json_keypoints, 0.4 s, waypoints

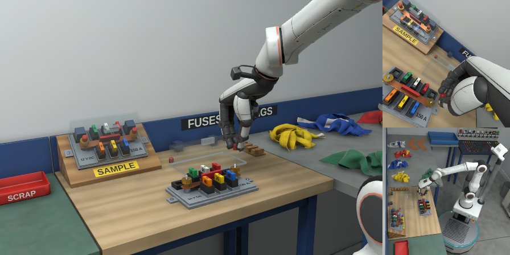R 317 -433 115, 1 -1 -100, 59 -81 1, 4, tips 22 52 176, 34 77 178, 9 77 178, -15 60 80, -31 59 72. Base. Camera 310 536 415, 12 -96 -26, -99 -12 -2
{"arm": {"points": [315.8, -431.8, 235.3, 309.8, -423.1, 115.1, 324.1, -442.6, 115.5], "thumb": [21.6, 51.7, 176.2], "index": [34.0, 77.0, 177.8], "middle": [8.9, 77.5, 177.7], "ring": [-14.5, 60.2, 80.0], "little": [-31.3, 59.0, 72.4]}, "base": [0.0, 0.0, 0.000]}

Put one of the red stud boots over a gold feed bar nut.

{"arm": {"points": [317.3, -416.0, 208.2, 311.3, -407.9, 88.2, 323.3, -423.9, 88.2], "thumb": [22.3, 60.9, 173.5], "index": [32.7, 72.0, 176.1], "middle": [8.7, 74.1, 176.4], "ring": [-14.9, 60.6, 79.9], "little": [-30.6, 59.3, 73.0]}}
